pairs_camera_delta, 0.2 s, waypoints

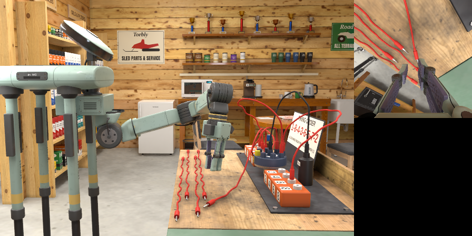R 120 159 1154, -12 99 1, 67 9 -74, 24. Base. Camera 432, 0 -99 -12

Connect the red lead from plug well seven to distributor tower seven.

position x=-6 y=+41 z=-17 rotation rx=-3.9 ry=-12.8 rz=+1.8 grip=-1 | base forward=+0 left=+0 turn_left=+0.0
